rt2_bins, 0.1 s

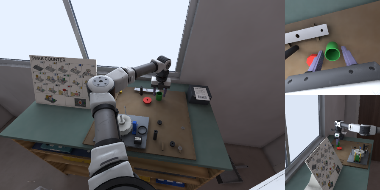R 757 -331 51, 0 -1 -100, -46 -89 0, 53. Base. Head -20 43. Camera 248 -28 595, 68 -25 -69, -34 -94 0

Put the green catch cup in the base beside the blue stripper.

0 128 128 128 128 128 128 136 128 128 128 128 128
